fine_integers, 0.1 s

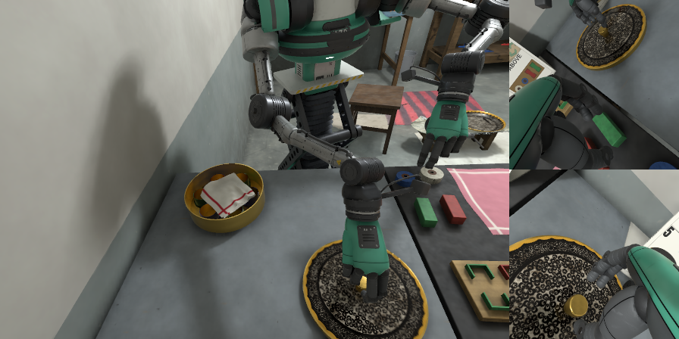R 647 -235 68, -1 -1 -100, 93 -37 0, 50, tips 15 14 124, 24 79 125, 7 79 125, -10 40 66, -21 39 59. L 463 51 152, -1 0 -100, -71 70 0, 40, tips 15 -19 125, 24 -74 126, 7 -75 125, -10 -40 66, -21 -39 60. Base. Camera 838 -465 586, -75 15 -64, 29 95 -12
64744,-23536,6822,25956,17586,-258,4986,1522,1424,12407,2351,7907,12493,671,7913,12491,-979,4008,6585,-2149,3927,5908,46344,5064,15204,12037,-28927,-3,3996,1517,-1939,12453,2403,-7419,12569,663,-7451,12478,-988,-3993,6602,-2102,-3881,5985,0,0,0

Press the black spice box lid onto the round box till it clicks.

64707,-23415,6363,25923,17574,-207,4942,1527,1429,12408,2349,7910,12491,668,7850,12490,-989,3996,6577,-2161,3933,5919,46300,5034,15234,12038,-28929,1,3993,1501,-1902,12421,2414,-7473,12543,630,-7489,12530,-994,-3997,6596,-2073,-3875,5993,-2,-5,-2
